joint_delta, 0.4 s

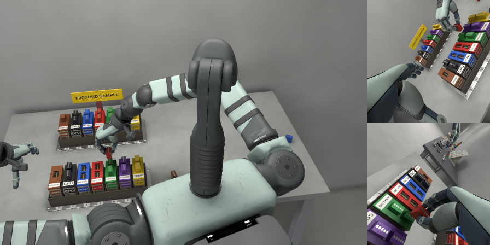R joints 118 -1 56 81 22 -18 -58, 511 132 1008, 0 0 -100, 38 92 0, 12, tips 13 26 104, 20 50 105, 5 50 105, -9 35 47. L joints 156 80 42 106 66 -17 -89, 454 380 1074, 0 0 -100, -87 50 -1, 81, tips 13 27 93, 18 -105 93, 4 -106 95, -11 -106 91. Torso joints 755. Base. Camera -406 248 1873, 70 -30 -64, -40 -92 0

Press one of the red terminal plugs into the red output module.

R432401472348458428442488t501509497i498495498m500495498r500500501 L501500501503501501503500t500500499i500499500m500500500r500500500 B500500500
